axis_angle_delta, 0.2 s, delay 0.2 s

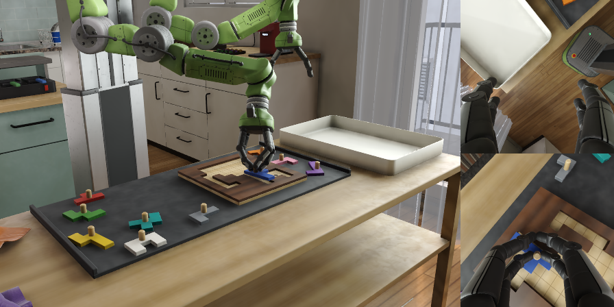R 572 -98 63, 22 -46 -86, -93 -37 -4, 0, tips 18 -8 146, 18 5 146, -18 12 147, -18 -13 146. L 401 409 216, 10 -7 -99, -85 -52 -4, 126, tips 18 74 147, 18 -74 147, -18 -74 147, -18 74 147. Base. Camera 1186 -1064 484, -55 77 -32, 82 58 -2

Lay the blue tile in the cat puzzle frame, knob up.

right position: 0.0 -0.2 -0.4; rotation: 0.34 0.94 -0.08 0.6; thumb: 0.0 0.3 -0.1; index: 0.0 -0.3 -0.1; middle: 0.0 -0.6 -0.2; ring: 0.0 0.6 -0.2
left position: 0.0 0.0 0.0
base: 0.0 0.0 0.0
